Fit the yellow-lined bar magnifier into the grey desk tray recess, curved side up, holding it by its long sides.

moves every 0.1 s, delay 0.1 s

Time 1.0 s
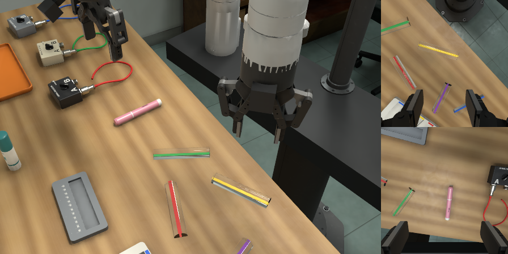C545 R461614414500600500435500576085e470522492 L529622366501600500598500480053e601510371

L498522507499474501500e489502518
L498521507500475500500e488503517
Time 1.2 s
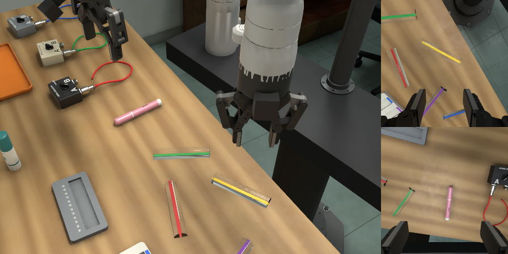C545 R461614414500600500435500576085e470522492 L528627368500600500600500501048e598510375

L498521505500475500496e488504512
L498522506500474501500
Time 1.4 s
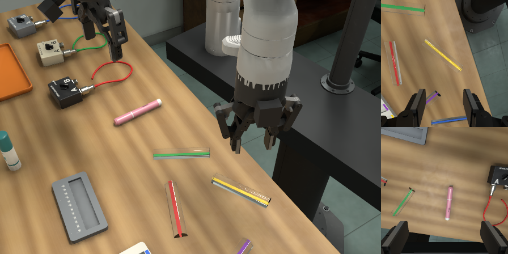C545 R461614414500600500435500576085e470522492 L528633369501600500597499525044e593512380

L498523507500474501500
L498523506500474500500
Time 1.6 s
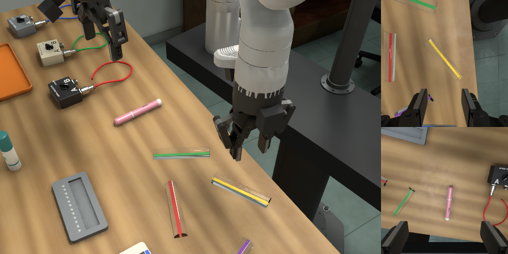C545 R461614414500600500435500576085e470522492 L527637370500600500592500540044e592512381

L499523505500474500500
L499523504500474500500
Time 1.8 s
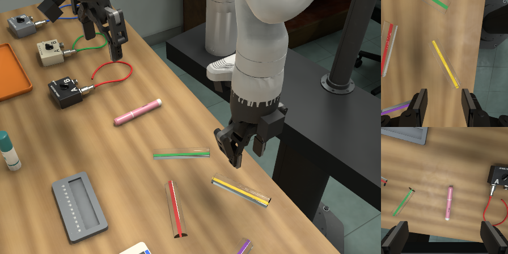C545 R461614414500600500435500576085e470522492 L527642371501600500582499558044e589514382

L499524504500475500500
L499525504499477501500
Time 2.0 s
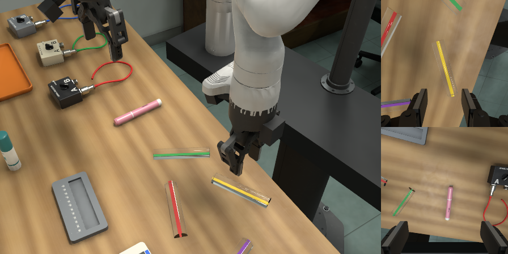C545 R461614414500600500435500576085e470522492 L527647372501600500568499573044e585515384

L499524503499483501500
L500522502500492500500
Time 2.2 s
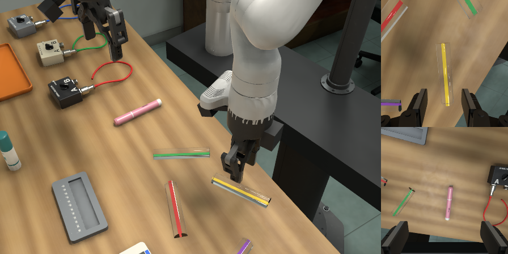C545 R461614415500600500435500576085e470522492 L527654373500600500553500585044e580518386

L499514500
hold
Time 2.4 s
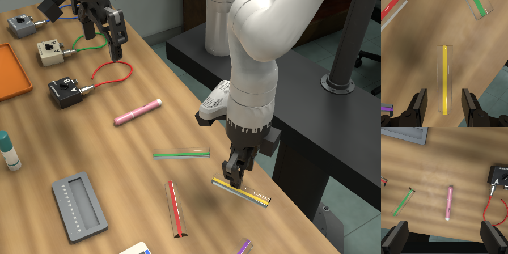C545 R461614414500600500435500576085e470522492 L526658373501600500551500586044e578519386

L500500500
hold
L500500500
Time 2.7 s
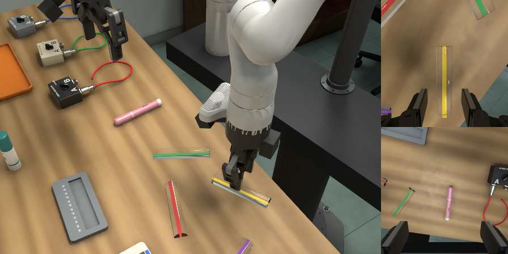C545 R461614414500600500435500576085e470522492 L526658373500600500552500586044e577520386

L500503500
L501509499
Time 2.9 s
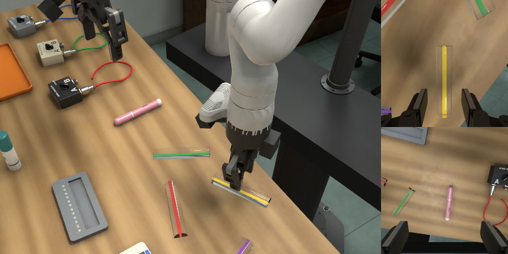C545 R461614414500600500435500576085e470522492 L526658373500600500552500586044e577520386

L502514499e491506502
L501515499
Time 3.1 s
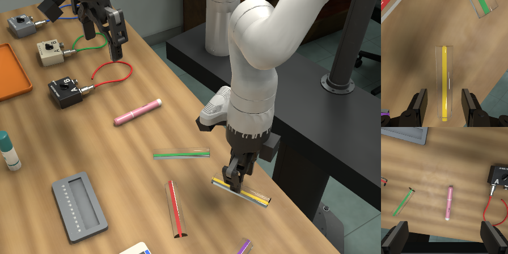C545 R461614414500600500435500576085e470522492 L527661373500600500552500586044e576520386

L500513500
L501510500
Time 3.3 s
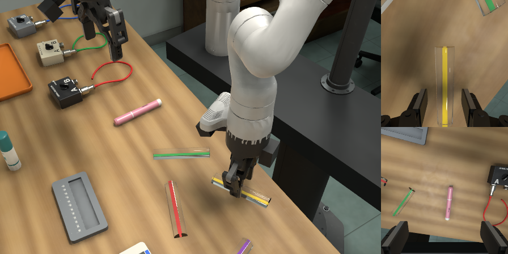C545 R461614414500600500435500576085e470522492 L527664373500600500552500586044e574522386

L500506500
hold
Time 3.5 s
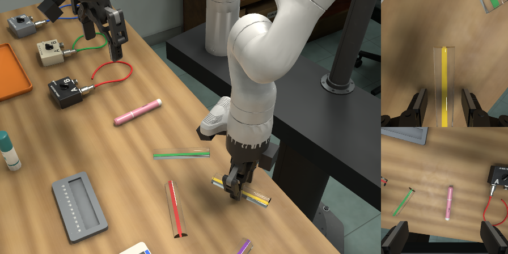C545 R461614414500600500435500576085e470522492 L527666373500600500552500585044e572523386

hold
hold
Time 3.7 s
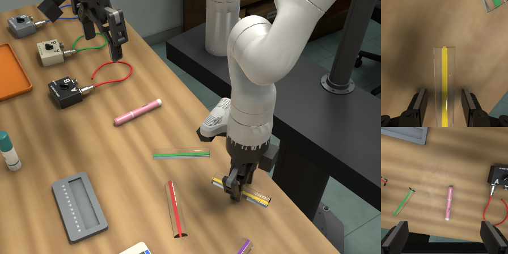C545 R461614414500600500435500576085e470522492 L527666373500600500552500586044e572523386

L500500500500500500460
L500500500500500500460
L500500500500500500460
hold
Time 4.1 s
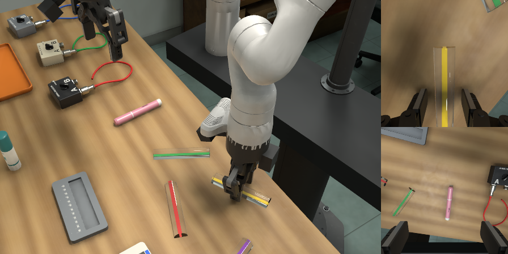C545 R461614414500600500435500576085e470522492 L527666373500600500552500585041e572523386

L500500500500500500460
hold
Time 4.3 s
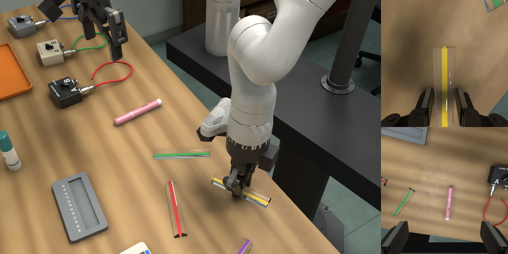C545 R461614414500600500435500576085e470522492 L527666373500600500552500585024e572523386

hold
hold
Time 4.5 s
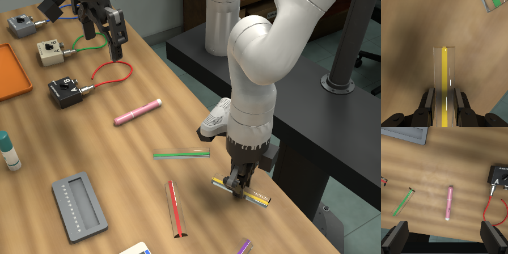C545 R461614414500600500435500576085e470522492 L527666373500600500552500585023e572523386

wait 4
L497491500
L491482499
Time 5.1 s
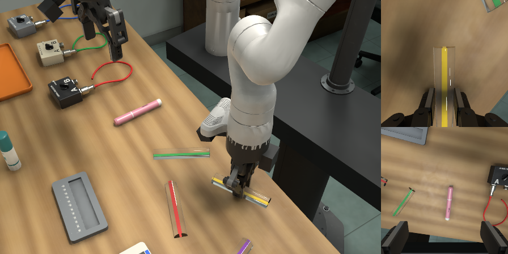C545 R461614414500600500435500576085e470522492 L527666373501600500552500586023e572523386

L477476498500502500500
L466477496500505500500
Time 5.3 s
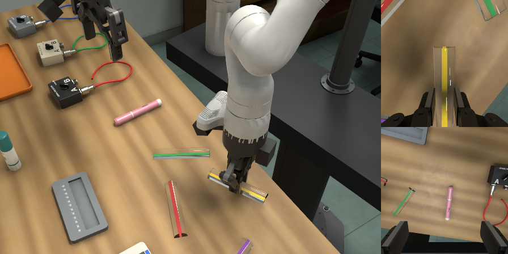C545 R461614415500600500435500576085e470522492 L524661373500600500552500585023e574522386

L455481495500509500500
L450486494500512499500
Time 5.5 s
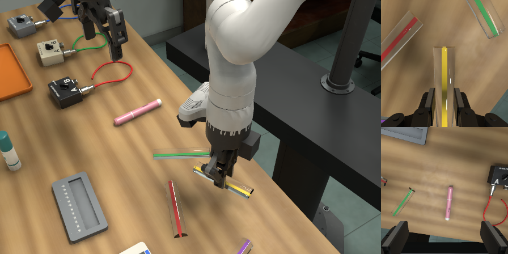C545 R461614415500600500435500576085e470522492 L515656372499600500556500583023e573522385

L447491494500513499500
L446494494500513500500
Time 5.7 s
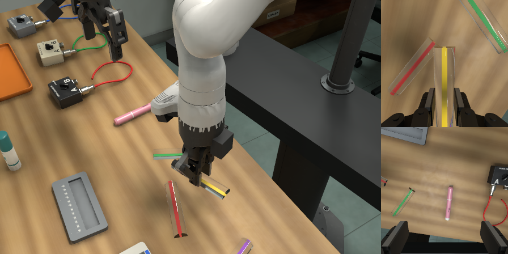C545 R461614414500600500435500576085e470522492 L504653370500600500564500577023e568526384

L448498494500513500500e468531494
L451499494501512500500e469533494
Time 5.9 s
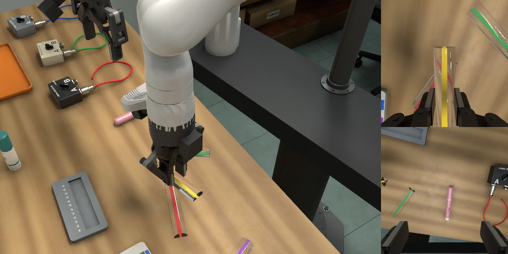C545 R461614414500600500435500576085e470522492 L492652369501600499572500570023e561532382

L455502495500511500500e471533493
L460504495500510501500
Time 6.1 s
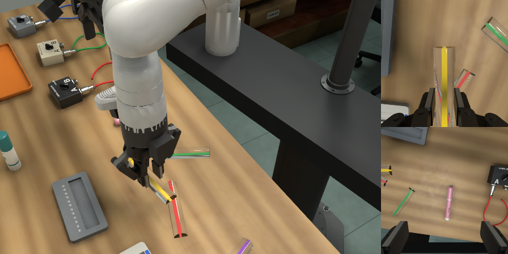C545 R461614414500600500435500576085e470522492 L481651368501600500578500563023e554539381

L463505497500509501500
L467505496500508501500
